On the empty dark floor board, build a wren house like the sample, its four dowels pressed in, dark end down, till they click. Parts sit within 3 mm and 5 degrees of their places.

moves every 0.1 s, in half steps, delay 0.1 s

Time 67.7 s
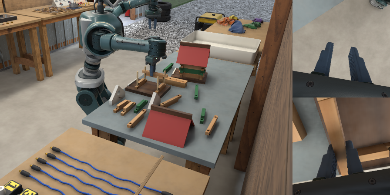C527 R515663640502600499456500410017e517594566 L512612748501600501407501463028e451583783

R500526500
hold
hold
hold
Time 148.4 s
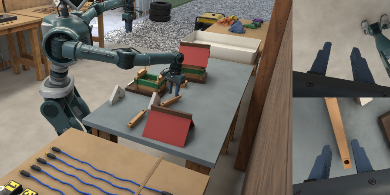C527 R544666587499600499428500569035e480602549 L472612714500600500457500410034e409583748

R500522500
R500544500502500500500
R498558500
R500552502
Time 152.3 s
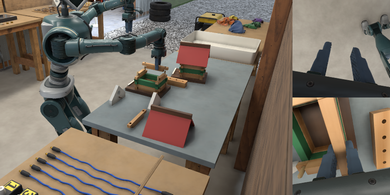C527 R521648636499600500544500590017e479593573 L472612714500600500457500410034e409583748

R499510498
R500512500500498502500
R500512500
R500510502
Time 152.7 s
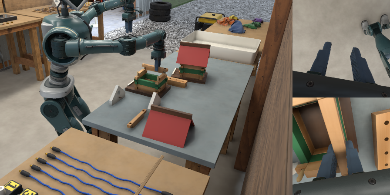C527 R521650635499600500544501590017e479594573 L472612714500600500457500410034e409583748

R500510500
R502510500
R501508502
R500506502
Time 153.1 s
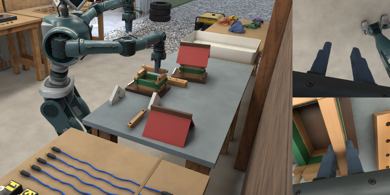C527 R521652636499600500544501590017e479595574 L472612714500600500457500410034e409583748

R500506500
R500508500
R500508500
R500508500
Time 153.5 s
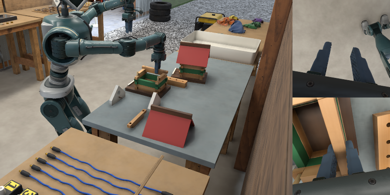C527 R521654636499600500544501590017e479596574 L472612714500600500457500410034e409583748

R500510500
R500510500
R500510500
R500510498
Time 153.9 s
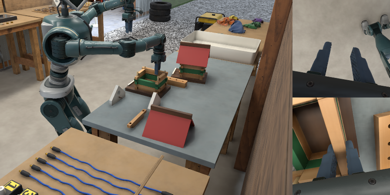C527 R521656636499600500544501590017e479597574 L472612714500600500457500410034e409583748

R500510498
R500506500
hold
hold
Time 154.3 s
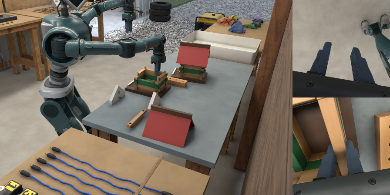C527 R521657636499600499544501590017e479597574 L471612714500600500457500410034e409583748

R500500500500500500500
hold
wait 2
R502500500500500500518
hold
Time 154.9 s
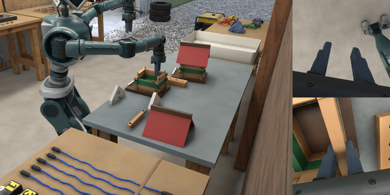C527 R521657636499600499544501590017e479597574 L472612714500600500457500410034e409583748

R500500500
hold
hold
hold
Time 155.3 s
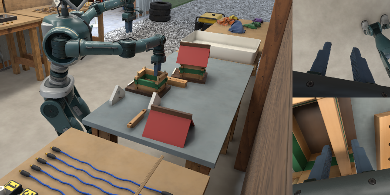C527 R522657636499600499544501590035e479597574 L472612714500600500457500410034e409583748

R500490500
R500468500
R497442489500496500500
R492422467500484502500
R485428436500470502500
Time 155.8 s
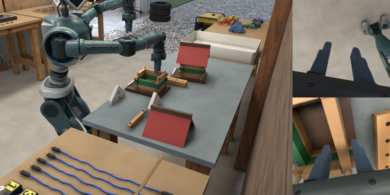C527 R521648634499600499541501591035e480592570 L472612715500600500457500410034e409583748

R477470403500456500500
R471510381500446500500
R469526372500442502500
R469528372500442502500
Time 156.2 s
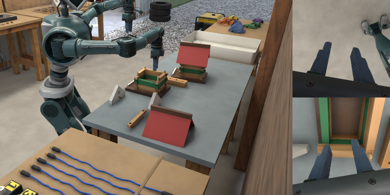C527 R516643613500600499509501600035e480591544 L472612714500600499457500410034e409583748

R469528372500442502500
R469528372500442502500
R469526372500442502500
R468526374500442502500
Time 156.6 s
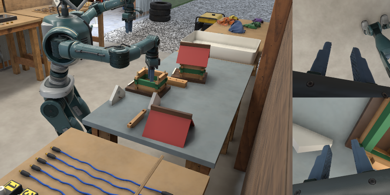C527 R511648590500600499473501596035e473593525 L472612714500600499457500410034e409583748

R470526375500442502500
R470526375500442500500
R470526375500442500500
R472528377498442501500
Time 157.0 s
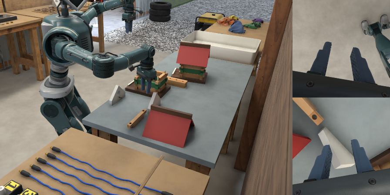C527 R503654560500600499432500573035e454596499 L472612714500600499457500410034e409583748

R475532386498446501500
R480540408500456500500
R488548449500476500500e466504479
R496546483
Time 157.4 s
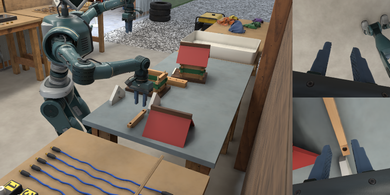C527 R498662538500600499411500545035e441598490 L472612714500600500457500410034e409583748

R500526500500498500500
hold
R500500500
hold
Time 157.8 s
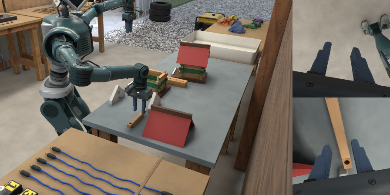C527 R498667537500600499410500544035e441598490 L472612714500600500457500410034e409583748

R500508500
R500528500
R500546500
R500552502498500500500
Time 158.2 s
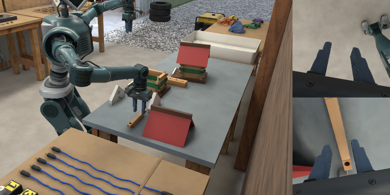C527 R498670537499600499410500544035e442600491 L472612714500600500457500410034e409583748

R498544501
R500524500
hold
hold
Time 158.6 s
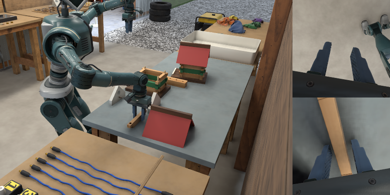C527 R498678537500600498410501544035e443602491 L472612714500600500457500410034e409583748

R500498500500500500465
hold
R500500500
hold
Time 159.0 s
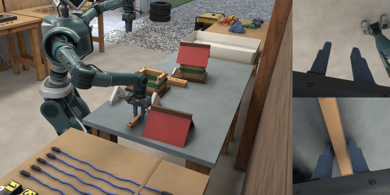C527 R498678537500600498410501544019e443602492 L472612714500600500457500410034e409583748

hold
hold
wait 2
R500478500
R500450502500502500500
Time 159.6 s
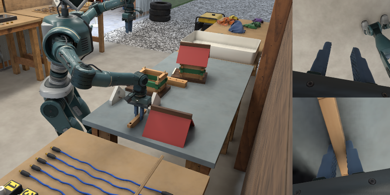C527 R498677537499600498410501544017e442601491 L472612714500600500457500410034e409583748

R502416509500506500500
R503398521500514500500
R508396548500528500500e529468516
R514410576500544502500
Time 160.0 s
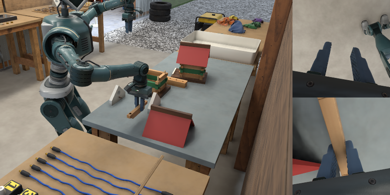C527 R498662539500600498413501548017e442598491 L472612714500600500457500410034e409583748

R518438600500558502500
R520464615500568500500
R521480621500574498500
R522482623500576498500
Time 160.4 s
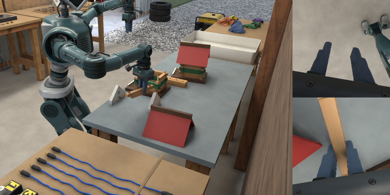C527 R502647562499600498443501582017e460593505 L472612714500600500457500410034e409583748

R522482623502576500500
R522482623502574500500e562484596
R522484623500574498500
R522484623500574498500
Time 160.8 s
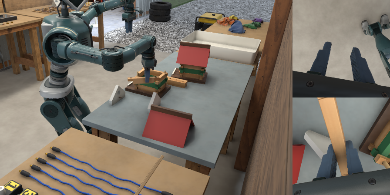C527 R507644588499600499494501600017e473590525 L472612714500600500457500410034e409583748

R520488617502572499500
R517498601502562499500
R510520565500540500500
R506538526500518500500
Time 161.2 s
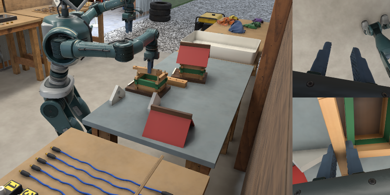C527 R511642610499600500537500593017e479590541 L472612714500600500457500410034e409583748

R501530504
R500512498
hold
hold
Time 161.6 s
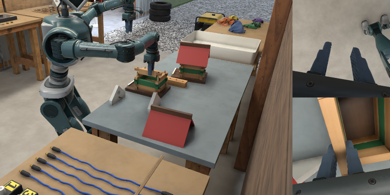C527 R511647613499600500544500590017e480592545 L472612714500600500457500410034e409583748

hold
R498504500
R496508501
R496512501
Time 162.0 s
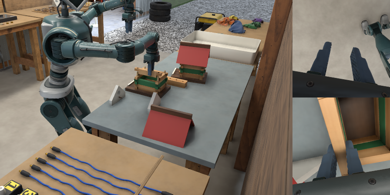C527 R511648613499600500544500590017e480593544 L472612714500600500457500410034e409583748

R498512500
R500512500
R500512500
R500512500
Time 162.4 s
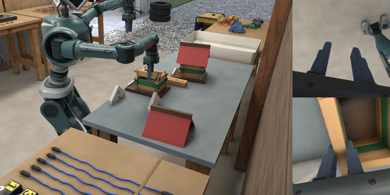C527 R511651613499600500544500590017e480594544 L472612714500600500457500410034e409583748

R500510500
R500508498
R500508498
R500508500
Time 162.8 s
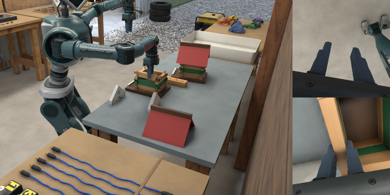C527 R511653613499600500544500590017e480595544 L472612714500600500457500410034e409583748

R500508500
R500508500
R500510500
R500512500
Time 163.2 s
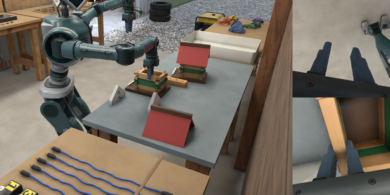C527 R511654613499600500544500590017e480596544 L472612714500600500457500410034e409583748

R500512500
R500512500
R502510500
R502506500
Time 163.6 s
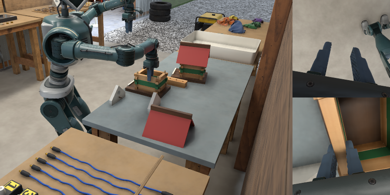C527 R511656613499600500544500590017e480597544 L472612714500600500457500410034e409583748

hold
R500506500
hold
R500500500500500500500
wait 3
R500500500500500500518
hold
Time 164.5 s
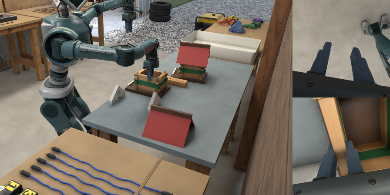C527 R511656613499600500544501590017e480597545 L472612714500600500457500410034e409583748

hold
hold
hold
R500482500
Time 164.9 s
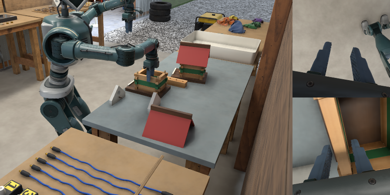C527 R511656613499600500544501590035e480597545 L472612714500600500457500410034e409583748

R500458498500498500500
R504444483500480500500
R507446458500454500500
R511462433500430500500
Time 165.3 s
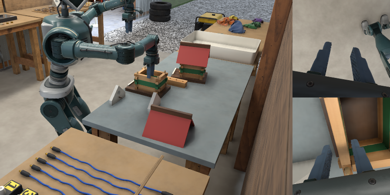C527 R511648610499600500535501594035e479592541 L472612715500600500457500410034e409583748

R513482417500414500500
R514494413500406500500
R514496413500404500500
R515496411500404500500
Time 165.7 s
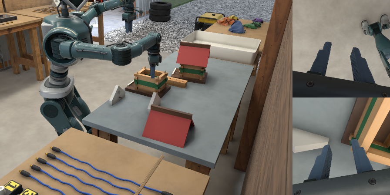C527 R514644593499600499473500596035e474592527 L472612714500600500457500410034e409583748

R515498411500406500500
R513506417500410500500
R511514424498416500500
R507530448498442500500
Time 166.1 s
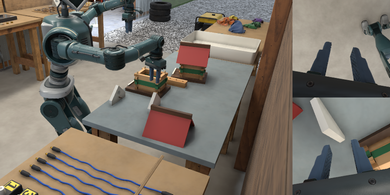C527 R517644575499600499420500559035e468593516 L472612714500600500457500410034e409583748

R504542478500474500500
R501534496
R500514500
R500502500
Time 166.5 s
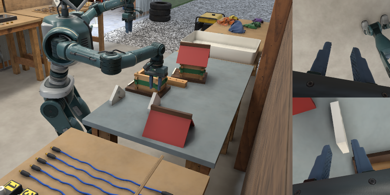C527 R518651570499600499410500543035e467595514 L472612714500600500457500410034e409583748

hold
hold
hold
R500516500
R500532500
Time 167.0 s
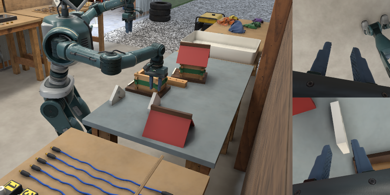C527 R517651570500600499410500544035e467596514 L472612714500600500457500410034e409583748

R500542500
R500544500
R500542500e503510505
R500536500
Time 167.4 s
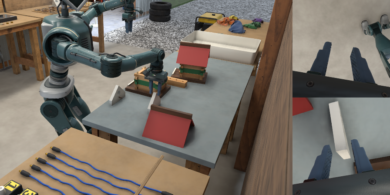C527 R517660570499600499410500544035e467599515 L472612714500600500457500410034e409583748

R500520502
hold
hold
R502498500500500500465
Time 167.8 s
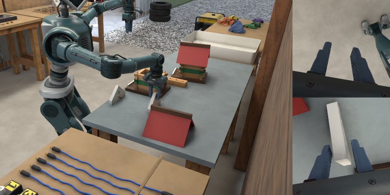C527 R517664570500600499410500544035e468600515 L472612714500600500457500410034e409583748

hold
R500500500
hold
hold
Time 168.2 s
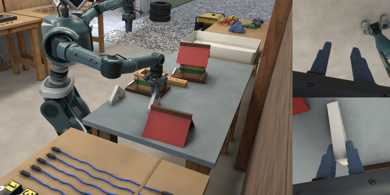C527 R518664570500600499410500544017e468600515 L472612714500600500457500410034e409583748

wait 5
R500502500
hold
hold
R500476500
R500448500
R503410505
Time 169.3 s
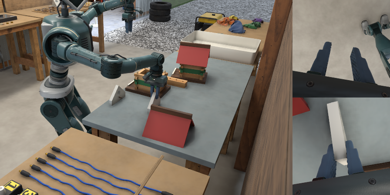C527 R518661570500600499410500544017e467598515 L472612714500600500457500410034e409583748

R503388511
R508380535
R513392561
R518416589
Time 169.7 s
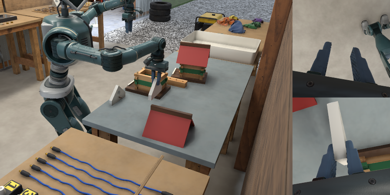C527 R519638575500600499410500544017e471588520 L472612714500600500457500410034e409583748

R522438609
R525460620
R528472625
R526484624
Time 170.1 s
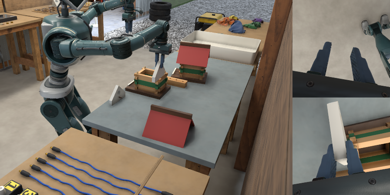C527 R523626598499600499410499544017e479583544 L472612714500600500457500410034e409583748

R524492616
R516516576
R508536533
R505532505
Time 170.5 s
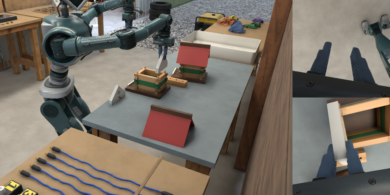C527 R527627618499600498410500544017e480583562 L472612715500600500457500410034e409583748

R502514500
hold
hold
hold
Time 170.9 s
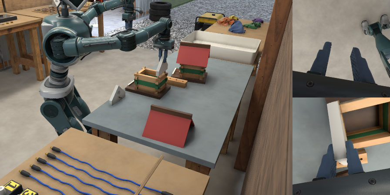C527 R527630619499600499410500544017e480584562 L472612714500600500457500410034e409583748

R500504500
R498508500
R498512501498500500500
R498512500
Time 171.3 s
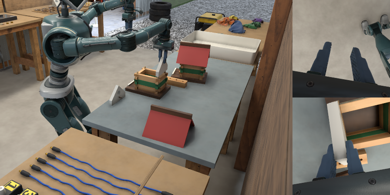C527 R527631619499600499410500544017e480585561 L472612714500600500457500410034e409583748

R498510501
R500510500
R500512500
R500512498
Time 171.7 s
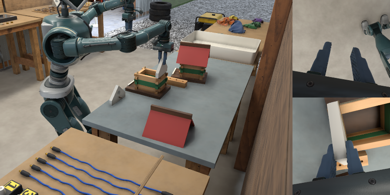C527 R527633619499600498410500544017e480586561 L472612714500600500457500410034e409583748

R502512499
R502510499500502500500
hold
hold
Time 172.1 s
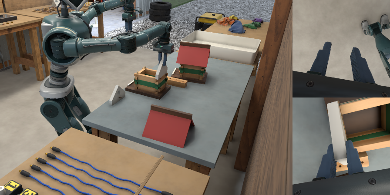C527 R527635619499600499410500544017e480587561 L471612714500600500457500410034e409583748

R502500500500500500500
hold
hold
hold
R500502500500500500518
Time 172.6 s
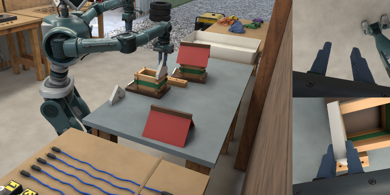C527 R527635619499600499410500544017e480587561 L472612714500600500457500410034e409583748

hold
R500500500
hold
hold
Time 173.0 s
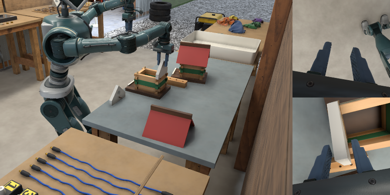C527 R527635619499600499410500544035e480587561 L472612714500600500457500410034e409583748

R500478500
R498452500498498500500
R485438494498480500500
R467442485500454500500
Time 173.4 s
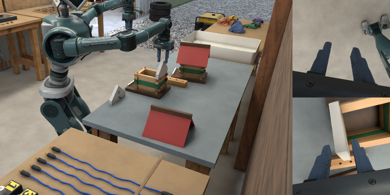C527 R526627618500600498408500539035e480583561 L472612715500600500457500410034e409583748

R449470473500428500500
R437498465500410500500
R428518465500400502500
R428520465499398504500
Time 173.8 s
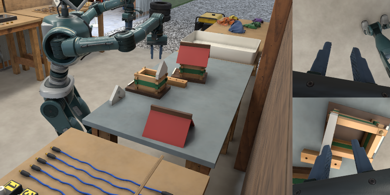C527 R514624612501600498402501479035e479582547 L472612714500600500457500410034e409583748

R428520465499398504500
R428520465500398502500
R428522465500396502500
R428520465500396502500
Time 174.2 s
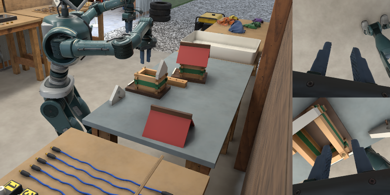C527 R499628605501600499443500418035e477586534 L472612714500600499457500410034e409583748

R428520465500398502500
R428518465500398502500
R428518465500398502500
R428518465500398502500
